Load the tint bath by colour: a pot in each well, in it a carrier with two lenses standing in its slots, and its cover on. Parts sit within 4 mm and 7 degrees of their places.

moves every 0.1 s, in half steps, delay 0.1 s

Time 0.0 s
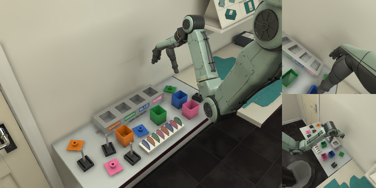C538 R524648492500600500429500570115t519487648i527625649m505626650r484626645e568646412

hold
B500500495
B500500483
B500500468
R504500501 B500500457
B500500454
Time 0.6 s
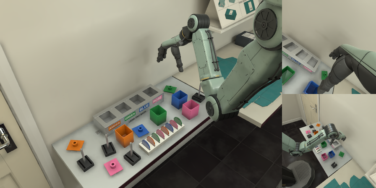C538 R535648498500600500435500576115t519487648i527625649m505626650r484626645e573646414

B500500459
B500500471
hold
R496500499 B494500506
R496500499 B482500523
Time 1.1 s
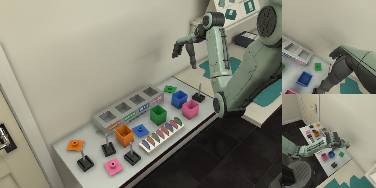C538 R547648502500600500442500581115t519487648i527625649m505626650r484626645e578646415

B471499537
R503494490 B465498546
R502494491 B464498545
B470499536
B481500523
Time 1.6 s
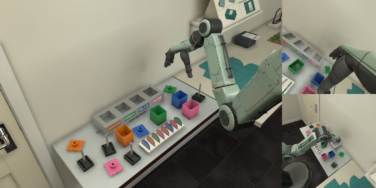C538 R538647478500600500430500571115t519487648i527625649m505626650r484626645e581646398

hold
R498504507
hold
R500500500
hold
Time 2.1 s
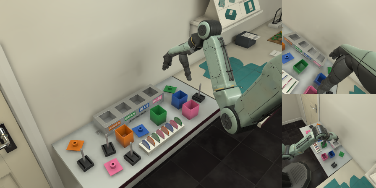C538 R536648477500600500429500570115t519487648i527625649m505626650r484626645e581646397

hold
hold
hold
hold
hold
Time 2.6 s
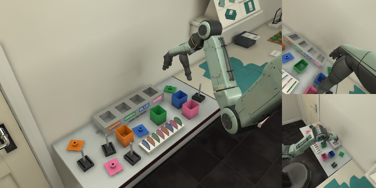C538 R536648477500600500429500570115t519487648i527625649m505626650r484626645e581646397

hold
Ri501500500r500496501
Ri502500500m501500500r499473498
Ri503500500m502500500r501433476
Rm503500500r503432446
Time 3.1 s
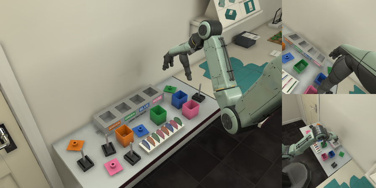C538 R537648477500600500429500570115t519487648i529625649m506626650r483588641e581646397

Rr503460441
Rr502490462
Rr500501488
Rr500500496
R501502499500504500500t500502501i500495501m500498500
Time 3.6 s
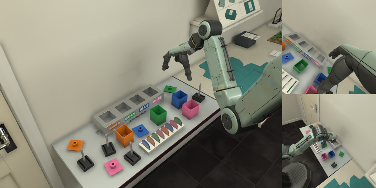C538 R537648477500600500429500570115t519487647i530625649m508626650r486549581e581646397

R507508499500516500500t500506501i500492501m500494500
R513516496500532500500t500509501i500490500m500491500
R519526493500550500500t500511501i500490500m500490500
R523534492500564500500i500490500m500490500
R524536491501572499500t500506500i500490500m500490500
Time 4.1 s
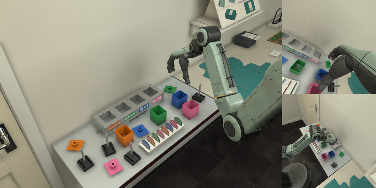C538 R541653476500600499459500591093t520499650i530609650m508613650r486548580e582649388

R526536492501572499500t500503498i500496500m500490500
R527538494500572500500t500503498i500497500m500495500
R528542492500574500500m500496500
R530546491500574497500t500505500
R533548491500572497500t500502500m500499500
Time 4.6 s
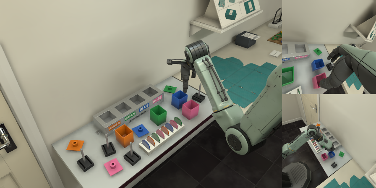C538 R549664474499600500528500596079t520505649i530603650m508603650r486548580e581651379

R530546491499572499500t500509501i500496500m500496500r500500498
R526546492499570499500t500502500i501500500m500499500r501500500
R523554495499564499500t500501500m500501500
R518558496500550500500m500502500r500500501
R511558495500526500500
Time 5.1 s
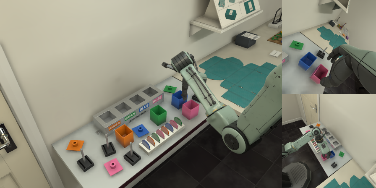C538 R556679472499600500578500562074t520509649i531603650m508602650r487548580e579650381

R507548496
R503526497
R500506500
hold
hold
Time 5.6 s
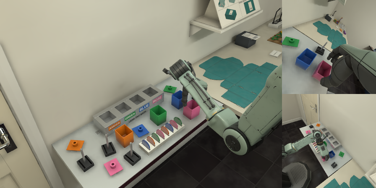C538 R557685472499600500580500560074t520509649i531603650m508603650r487548580e580650380

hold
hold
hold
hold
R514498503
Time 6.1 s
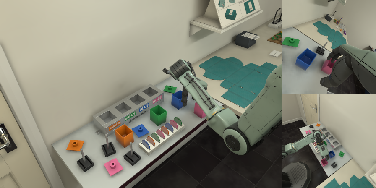C538 R557685472499600500580500560074t520509649i531603650m508603650r487548580e579650380

R532494505500500497500
R552490505
R562490507500498500500
R549502505
R528514503
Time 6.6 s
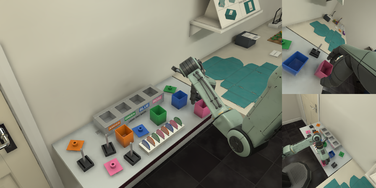C538 R569684473500600500580500561075t520509649i531603650m508603650r487548580e584651378

R513512502
hold
hold
hold
hold
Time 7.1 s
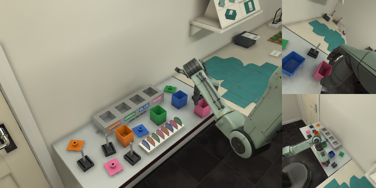C538 R571685474500600500580500561075t520509649i531603650m508603650r487548580e584651377

hold
hold
R506508500
R511518500
R511526500
R504528502
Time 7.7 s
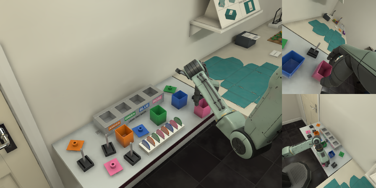C538 R572688474500600500580500561075t520509649i531603650m508603650r487548580e585652376

R500530500
R500530500
R500518500
R500506500
hold
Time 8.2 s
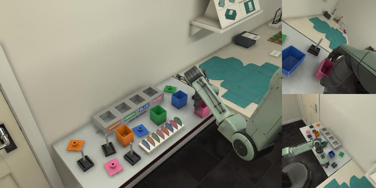C538 R572695474500600500580500561075t520509649i531603650m508603650r487548580e586652375

hold
Rt500502500i500499500m500498500
Rt500505500i500495500m500495500
Rm500495500
Rt500504500i500495500m500495500
Rt499504500i500495500m500495500
Rt499499500i499500500m500499500
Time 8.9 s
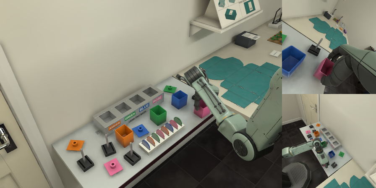C538 R572695474500600500580500561064t520514649i531597650m508597650r487548580e586652375

Rt500505500i499499500m500499500r500500499
Rt501510499i499497499m500497499r500500496
Rt501514499i500494500m500495499
Rt501512499m500494499r500500496
Rt501513499i500492500m500492499r500500497
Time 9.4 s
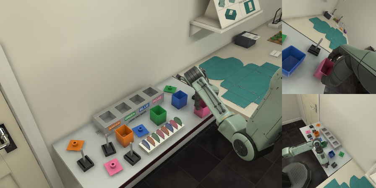C538 R572695474500600500580500561062t520516649i531597650m508596650r487548576e586652375

Rr500500497
Rr500501497
R500496500i499493499r500501497
R499478499
R497454500r500501497
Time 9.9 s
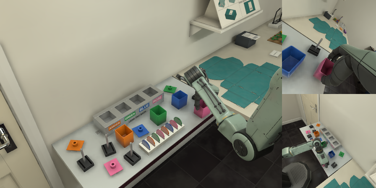C538 R572693474500600500580500561061t520515649i531596650m508595650r487549571e585652375

R484428507500496500500
R467414515501488499500
R447426523501466499500r500502498
R430448528500442500500
R417466535501432501500
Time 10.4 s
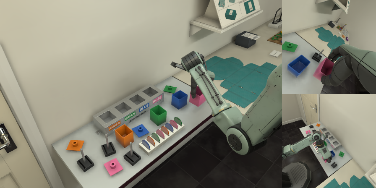C538 R561674478501600501562499579061t520515649i530596650m508595650r487552567e582651381

R407476539501430501500
R403484540501430501500
R403492540503430503500
R403498540501430504500
R404502542501430504500
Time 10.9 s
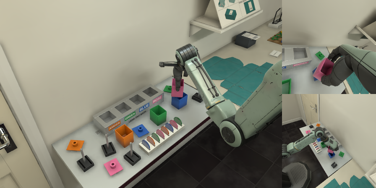C538 R535670489500600501500499600061t520515649i530596650m508595650r487552567e577648389

R404508542503430506500
R409512540501430504500
R419514536501432504500
R431516530500438506500
R450522523500460506500
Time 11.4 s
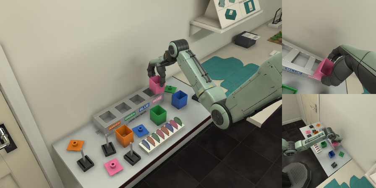C538 R511674499497600500439498579061t520515649i530596650m508595650r487552567e571641404

R466522516501484504500
R480516505
hold
hold
R501500501
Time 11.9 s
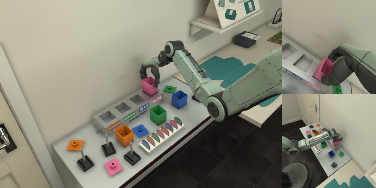C538 R506677501496600500434497575061t520515649i530596650m508595650r487552567e570639406

R501500501
hold
hold
R501498501
R501498504501498501500
R501504504
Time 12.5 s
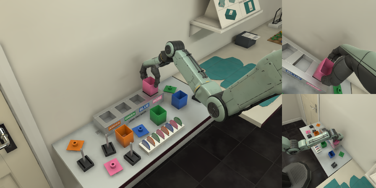C538 R506677502495600501434496575061t520515649i530596650m508595650r487552567e570639407

R500510500
R500508500
R500504500
R501502499499500499500
R501504499500500497500
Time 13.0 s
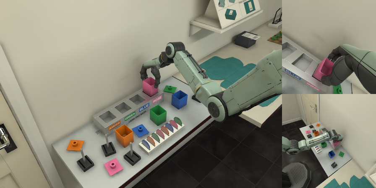C538 R507679502495600501433496574061t520515649i530596650m508595650r487552567e570639407

R497508500502500493500
R494516500500500492500
R494524500500500494500
R497534500500500497500
R500538500
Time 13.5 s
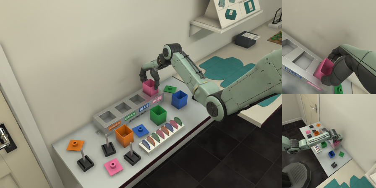C538 R506683502500600501433500574061t520515649i530596650m508595650r487552567e569639407

R500534500
R500520500
hold
hold
hold
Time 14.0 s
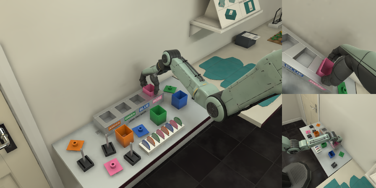C538 R506689502500600501433500574061t520515649i530596650m508595650r487552567e569639406

R500502500t501510499i500495500m500495499
Rt500503500i500498500m500498500
Rt500499500i500501500m500501500
hold
Ri500501500m500501500
Rt500499500i500501500m500501500
R500498500i500502500m500502500
R500480500t500495500i500505500m500505500r500499501
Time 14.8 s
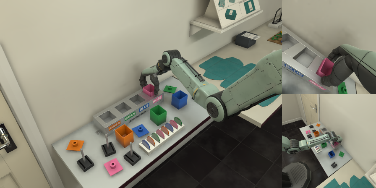C538 R506690502500600501433500574066t520513649i531598650m508598650r487552567e569639406

R501456499m500505500r500498506
R510430496500506500500t500498500r500497508
R521416493500512500500r500497508
R533432491499534499500r500499506
R540460490497558500500r500500504
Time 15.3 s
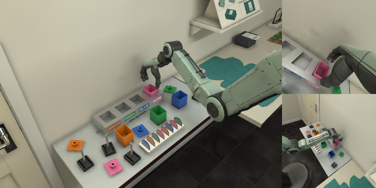C538 R509673502500600501439499579074t520509649i531602650m509603650r487548576e569640405

R546482487499568501500
R553494486499570499500
R558502486499570499500r500500501
R558508486500570497500
R558514486500570497500
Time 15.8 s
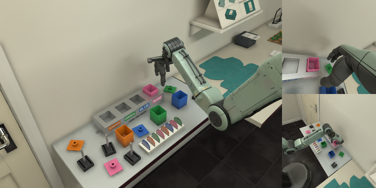C538 R523670498499600500499500600074t520509649i531602650m508603650r487548580e570643398

R557520484499570499500
R557526484499572499500
R554532487499570499500
R548534490499566499500
R541538491499560499500
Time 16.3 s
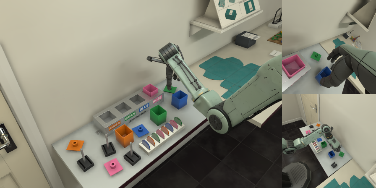C538 R539676494499600500561501579074t520509649i531602650m508603650r487548580e568643398

R530542494500538497500
R520542495500514497500
R511528495
hold
hold
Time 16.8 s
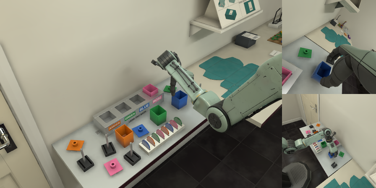C538 R545685492500600500578500563074t520509649i531602650m508603650r487548580e569643398

hold
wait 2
R500500500
hold
hold
R500510500
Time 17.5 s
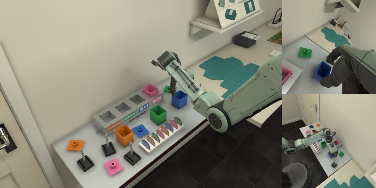C538 R545685492500600500578500563074t520509649i531602650m508603650r487548580e569643398

R501522499
R501530499
R501532499
R501530499
R501524499
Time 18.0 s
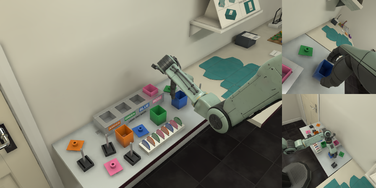C538 R545692492500600500578500563074t520509649i531602650m508603650r487548580e569643397

R500514500
R500504500
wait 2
Rt499501500i500499500m500498500
Rt499505500i500496500m500495500
Rm500495500
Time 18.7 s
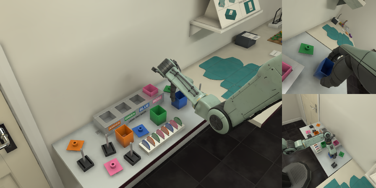C538 R545695492500600500578500563071t519511649i531601650m508600650r487548580e569644397

Rt500504500i500496500m500495500
Rt500504500i500495500m500495500
Rt500499500i500495500m500499500
Rt500502500i500499500m500499500
Rt501508500i500499500m500497499r500500497
Rt501514499i499497499m500494498r500500496
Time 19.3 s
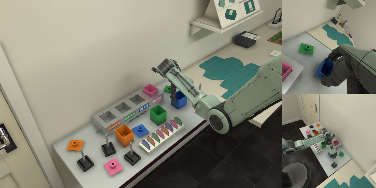C538 R545695492500600500578500563064t519513649i531596650m508596650r487548580e569644397

Ri499495499
Rt501513498i499493499m499492498r500500497
Rr500500497
Rt500513499i500493500m500492499r500500497
Rr500501497
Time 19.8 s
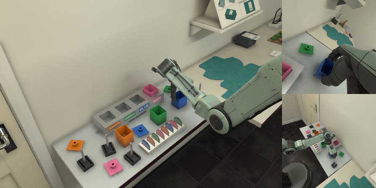C538 R545695492500600500578500563061t520515649i530596650m508595650r487548574e569644397

Rr500501497
R500496500
R500476500r500501497
R497452500
R484426498500496500500
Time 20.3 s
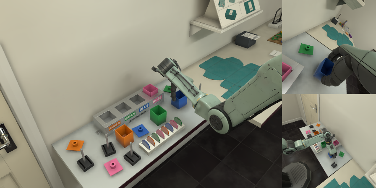C538 R545691492500600500578500563061t519515649i531595650m508595650r487550569e569643397

R468410495500488500500r500502499
R451420495500464500500
R439440494500440500500
R431458491501430501500
R421466490501428501500
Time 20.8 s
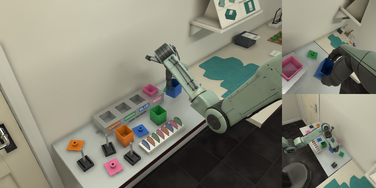C538 R533672491500600501553499585061t519515649i531595650m509595650r487552568e567643395

R417476491501428501500
R414482491503430503500
R414488491501430504500
R415494490501428504500
R420502491501428504500
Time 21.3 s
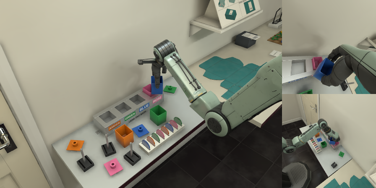C538 R509666488498600501487498599061t519515649i531595650m509595650r487552568e566643395

R424510493500430506500
R432522496500438506500
R442534497500448506500
R460544496500470503500
R480544497
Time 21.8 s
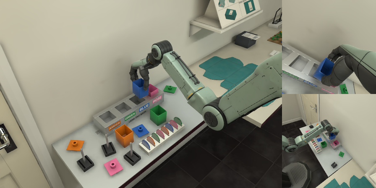C538 R491671487496600500435497576061t519515649i531595650m509595650r487552568e564641400

R494530497
R499510499500500503500
R500502500
hold
hold
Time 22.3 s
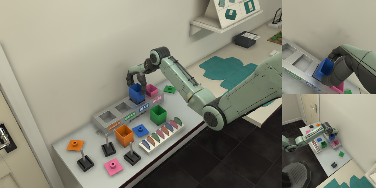C538 R489677486495600500434496575061t519515649i531595650m509595650r487552568e564641399

R500498500
hold
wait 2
R499498501
R496500501499500501500
R497506500
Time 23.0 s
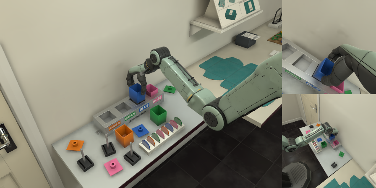C538 R489676486494600500434496575061t519515649i531595650m509595650r487552568e564641399

R500510500
R503508500
R503504500
R503502500499500499500
R503504500500500497500
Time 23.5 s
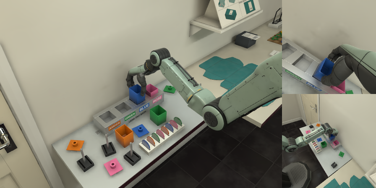C538 R489679486494600499434497575061t519515649i531595650m509595650r487552568e564641399

R497508500500500494500
R493516498500500492500
R494526500499500493500
R497534500
R499538499
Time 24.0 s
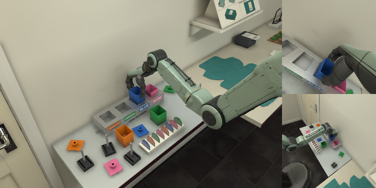C538 R488683487499600499434501575061t519515649i531595650m509595650r487552568e563640400

R499536499
R500520500
R500506500
hold
hold
